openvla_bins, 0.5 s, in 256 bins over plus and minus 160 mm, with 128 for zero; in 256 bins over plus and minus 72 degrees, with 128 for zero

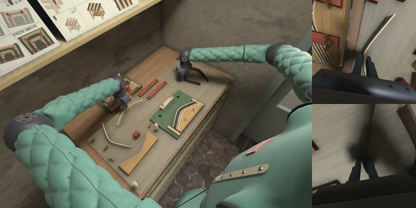R 211 -196 1239, 6 60 80, 75 -55 36, 20. L -206 10 1064, 5 60 80, 78 48 -41, 13. Base. Camera 914, -5 -60 -80

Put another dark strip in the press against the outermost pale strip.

128 128 128 128 128 128 0 128 128 128 128 128 128 30 128 128 128
